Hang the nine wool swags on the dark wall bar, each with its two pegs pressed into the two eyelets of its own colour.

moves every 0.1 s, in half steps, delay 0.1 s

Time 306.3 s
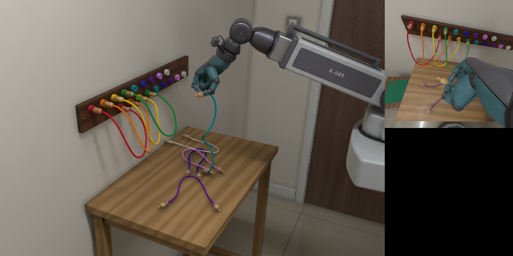C526 R509609540484589457441526576000t518536605i519558603m507533570r492529564l483531556e558566540

R451416504496556500500
R442422508496554502500
R430442520495554502500
R424464536495554502500
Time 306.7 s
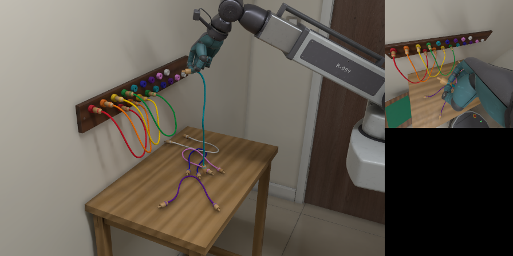C526 R498592541468588464475529592000t518536605i519558603m507533570r492529564l483531556e544552534

R432502554496552502500
R452538570497552503500
R473566578497550503500
R485578579497548503500
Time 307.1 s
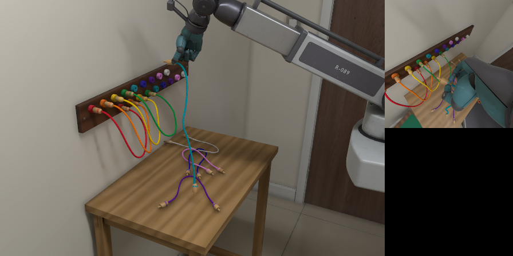C526 R485594553455586476511532594000t518536605i519558603m507533570r492529564l483531556e530556539

R492584580499546503500
R493586582499544503500
R493588587499530503500
R493588593500514500500
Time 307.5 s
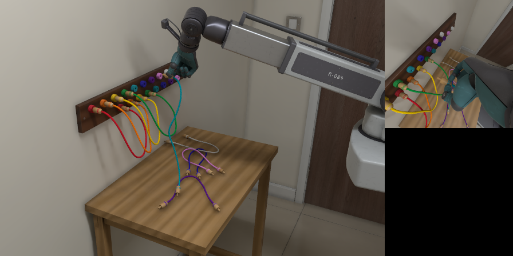C526 R483612570447585490539534586000t518536605i519558603m507533570r492529564l483531556e525571549

R492582595
R489574593
R486560587
R485548579
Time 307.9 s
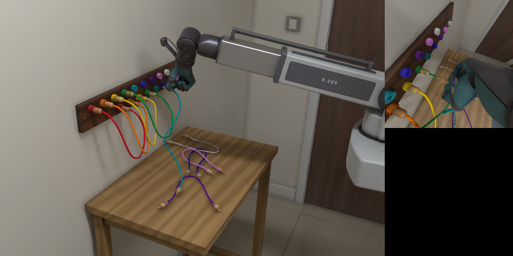C526 R481629589447585492542534584000t518536605i519558603m507533570r492529564l483531556e522585564

R485534568
R484524558
R485514546t504528475
R489508534t503525479i505478481m500500499l501500500
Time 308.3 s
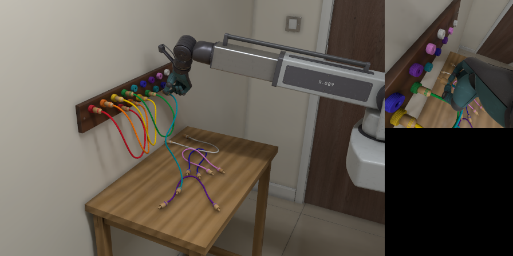C526 R478635601448585492542534584000t518536605i519558603m507533570r492529564l483531556e519589573

R494504520t502521483i504481485m500499498r500500497l501500498
Rt501517487i503484489
R499500503t501515489i503486491r500500498l501500500
Rm500500501
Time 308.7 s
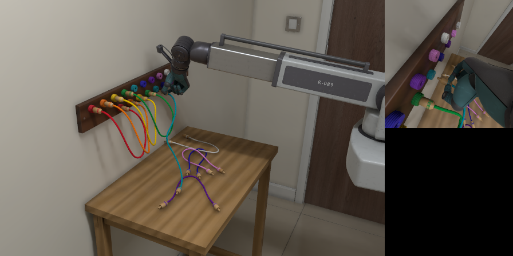C526 R476636606448585492542534584000t517536605i519558603m507532568r492528562l483531554e517590577

hold
Rm500501501r499500500l500500502
hold
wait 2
R501500502
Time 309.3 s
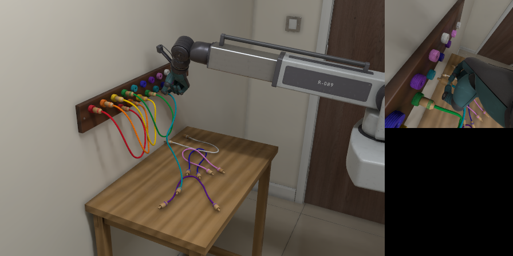C526 R476636606447585492542534584000t517536605i519558603m507532569r492528563l482531555e517590577

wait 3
R496494506500498500500
R493490510498494501500
R491492510
R491498509
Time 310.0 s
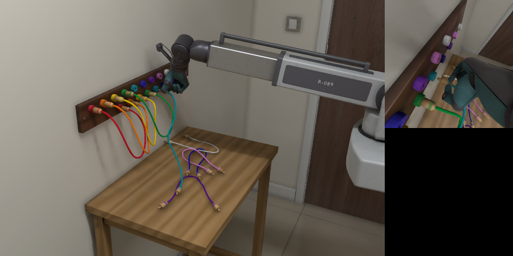C526 R475635607447585491540534585000t517536605i519558603m507532569r492528563l482531555e517589578

R490500507
R492500506
R494500505
R494500505t502517489i504485490r500501500
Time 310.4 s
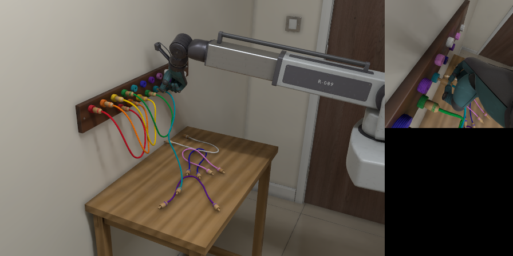C526 R474635608447585490540534585000t516536605i519558603m507532569r492528563l482531555e516589579

Rt502519486i504482487
Rt504522484i505480485
Rt504525481i505478482l501500501
Rt505527478i506476479
Rt506530473i507474474
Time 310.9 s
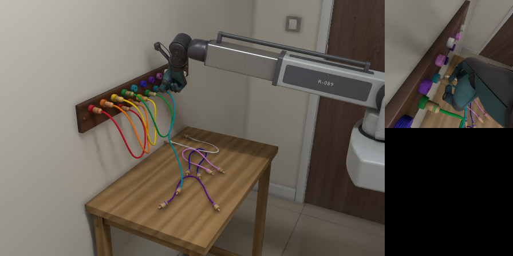C526 R473635608447584490540534585000t516536605i519558603m507532569r492529564l483531556e515589580

R493504503t506531472i507473473
R490506507t506531471i507473472
R493502508
R495498509
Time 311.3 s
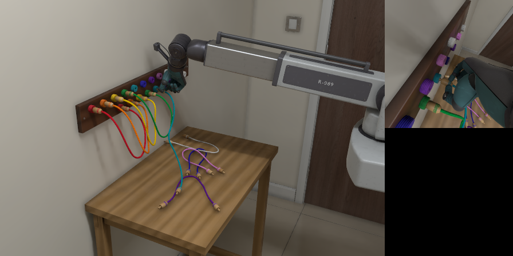C526 R473635608447584490540534585000t515537605i519559603m507532569r492529564l483531556e515589580

R494496505
R491496504
R489500500
R491504500
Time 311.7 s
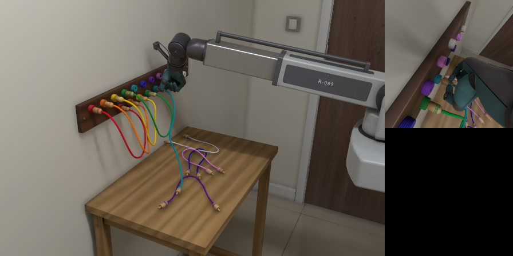C526 R472634608447584490540534585000t514537605i519559603m507532570r492529564l483531556e514588580

R492504501t508530473
R492502506
hold
hold
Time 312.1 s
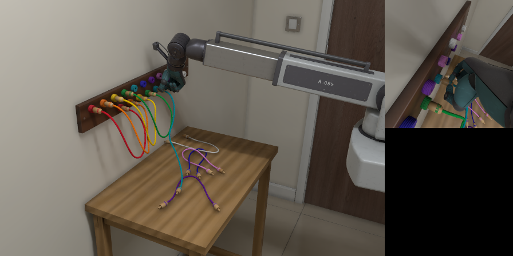C526 R472635608447584490540534585000t513538604i519560603m507532570r492529564l483531556e514588580

hold
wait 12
Rt510529473i508472472
hold
hold
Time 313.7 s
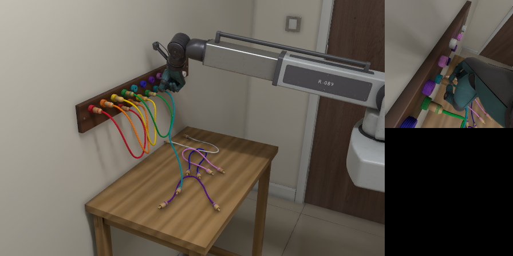C526 R472635608447584490540534585000t515538605i519560603m507532570r492529564l483531556e514588580

hold
hold
hold
hold
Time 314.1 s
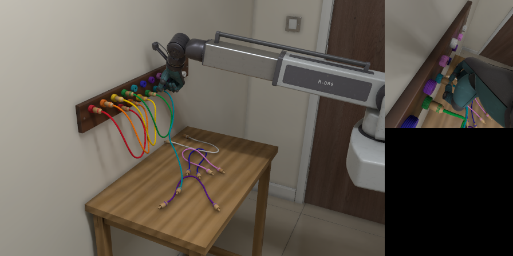C526 R471635608447584490539534585000t516537605i519559602m507532570r492529564l483531556e513588580

hold
hold
hold
hold
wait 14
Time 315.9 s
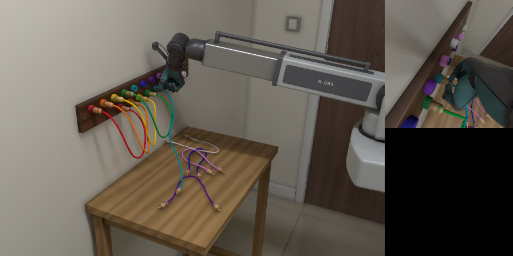C526 R471635608447584490539534585000t517537605i519559602m507532570r492529564l483531556e513588580

hold
hold
hold
Ri508473474
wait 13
R491504509501500497500
R483504512
R480504513
R476506515t507530472i507472475
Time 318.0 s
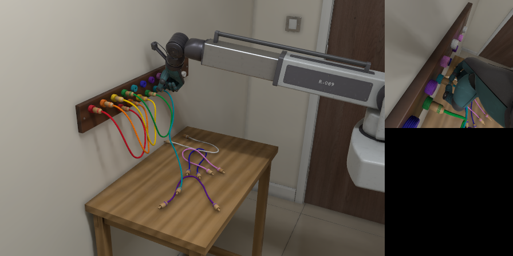C526 R471634608448585491540533586000t515537604i519559602m507532570r492529564l483531556e512588580

hold
hold
hold
hold
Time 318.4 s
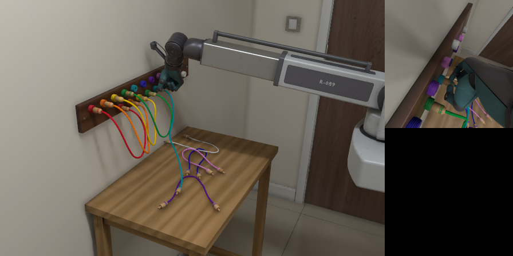C526 R470634609448585491540533585000t513538604i519560603m507532570r492529564l483531556e511588581

hold
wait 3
R488508508
R494508505t508524481i506477482r500500499
Rt503509495i502491495
